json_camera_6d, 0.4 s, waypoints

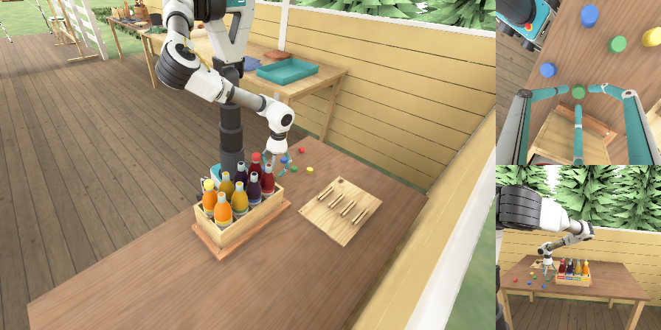R 111 46 998, -2 76 65, 67 49 -55, 45, tips 0 -29 200, 25 15 199, -25 14 200. Base. Camera 721, 2 -76 -66
{"arm": {"position": [0.111, 0.046, 0.998], "rotation": [0.742, -0.429, 0.515, 0.671, 0.494, -0.553], "gripper": 0.045, "thumb": [0.000, -0.029, 0.200], "index": [0.025, 0.015, 0.199], "middle": [-0.025, 0.014, 0.200]}, "base": [0.000, 0.000, 0.000]}

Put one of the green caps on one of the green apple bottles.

{"arm": {"position": [0.109, 0.061, 1.011], "rotation": [0.741, -0.429, 0.516, 0.671, 0.494, -0.553], "gripper": 0.045, "thumb": [0.000, -0.029, 0.200], "index": [0.025, 0.015, 0.199], "middle": [-0.025, 0.014, 0.200]}, "base": [0.000, -0.001, 0.000]}
